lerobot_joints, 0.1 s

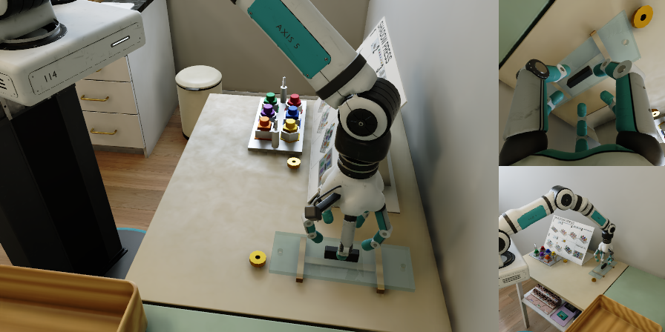R joints -2 61 68 1 51 -107, 721 28 864, -2 1 -100, -32 95 1, 68, tips 0 -42 147, 40 -13 146, 25 34 147, -25 34 146, -40 -13 147. Torso joints 745. Base. Camera 834 -488 1418, -39 68 -62, 87 49 -1
{"j1.pos": -2.2, "j2.pos": 61.4, "j3.pos": 68.3, "j4.pos": 0.6, "j5.pos": 51.4, "j6.pos": -106.8, "grip.pos": 43, "thumb_x.pos": 0.0, "thumb_y.pos": -42.0, "thumb_z.pos": 146.6, "index_x.pos": 40.2, "index_y.pos": -13.0, "index_z.pos": 146.5, "middle_x.pos": 24.9, "middle_y.pos": 34.2, "middle_z.pos": 146.7, "ring_x.pos": -24.9, "ring_y.pos": 34.1, "ring_z.pos": 146.5, "little_x.pos": -40.3, "little_y.pos": -13.2, "little_z.pos": 146.9, "t1.pos": 744.6, "forward.pos": 0.0, "left.pos": 0.0, "turn_left.pos": 0.0}

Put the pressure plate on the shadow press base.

{"j1.pos": -1.9, "j2.pos": 63.5, "j3.pos": 66.5, "j4.pos": 1.1, "j5.pos": 50.8, "j6.pos": -108.1, "grip.pos": 43, "thumb_x.pos": 0.0, "thumb_y.pos": -41.6, "thumb_z.pos": 146.2, "index_x.pos": 40.4, "index_y.pos": -13.0, "index_z.pos": 146.4, "middle_x.pos": 24.9, "middle_y.pos": 34.3, "middle_z.pos": 146.6, "ring_x.pos": -24.8, "ring_y.pos": 34.2, "ring_z.pos": 146.4, "little_x.pos": -40.5, "little_y.pos": -12.8, "little_z.pos": 147.0, "t1.pos": 744.7, "forward.pos": 0.0, "left.pos": -0.1, "turn_left.pos": 0.0}
